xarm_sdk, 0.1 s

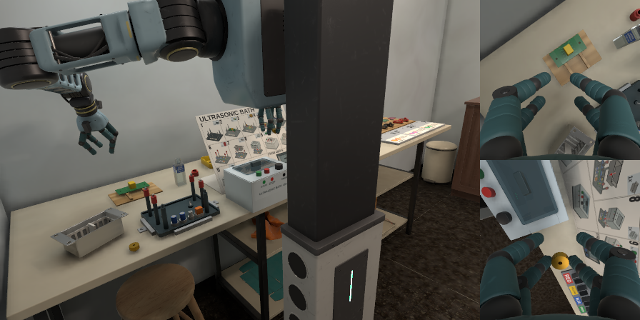R 329 -168 211, 0 0 -100, 96 -26 0, 40, tips 18 -28 131, 19 28 131, -19 19 133, -19 -19 133. L 538 358 211, 33 -19 -92, -51 -86 0, 23, tips 18 20 131, 19 -20 131, -19 -29 132, -19 29 131. Base. Camera -492 453 453, 81 -48 -32, -53 -85 -7
right.set_servo_cartesian([328.9, -168.3, 211.0, -180.0, 0.1, 74.7])
right.set_gripper_position(306)
right.move_thumb(18.4, -27.9, 131.4)
right.move_index(18.6, 28.5, 131.3)
right.move_middle(-18.6, 19.0, 133.4)
right.move_ring(-18.6, -18.6, 133.4)
left.set_servo_cartesian([538.0, 357.8, 210.5, -179.9, -22.5, -30.4])
left.set_gripper_position(177)
left.move_thumb(18.4, 20.0, 130.9)
left.move_index(18.6, -19.5, 131.3)
left.move_middle(-18.6, -28.6, 131.7)
left.move_ring(-18.6, 28.7, 131.4)
base.move(0.0, 0.0, 0.0)

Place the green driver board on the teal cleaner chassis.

right.set_servo_cartesian([328.8, -168.1, 211.1, -180.0, 0.1, 74.7])
right.set_gripper_position(303)
right.move_index(18.6, 28.1, 131.5)
right.move_middle(-18.6, 13.5, 132.1)
right.move_ring(-18.6, -13.2, 132.1)
left.set_servo_cartesian([585.9, 318.2, 179.8, -179.8, -27.3, -11.2])
left.set_gripper_position(178)
left.move_thumb(18.4, 20.2, 130.9)
left.move_index(18.6, -20.1, 131.4)
left.move_middle(-18.6, -28.6, 131.6)
